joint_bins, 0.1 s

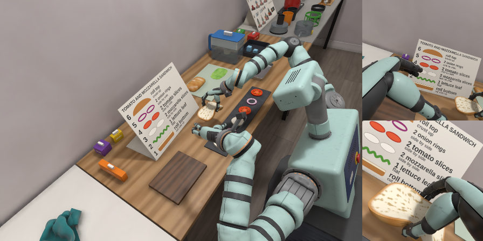R joints 141 63 -102 111 94 -62 110, 602 -48 138, 5 29 -96, 100 0 5, 59, tips 13 2 105, 18 73 105, 4 75 105. L joints 26 101 51 136 116 -82 145, 449 207 309, 40 -77 -49, -87 -49 6, 81, tips 13 10 103, 18 -89 104, 3 -89 105. Torso joints 75. Base. Camera 153 696 887, 47 -55 -69, -81 -58 -9

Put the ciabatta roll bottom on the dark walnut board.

132 121 128 128 130 126 136 180 128 128 128 128 128 128 128 128 128 128 128 128 128 128 128 128 255 128 128 128 128 128 128 128 128 128 128 128 128 128
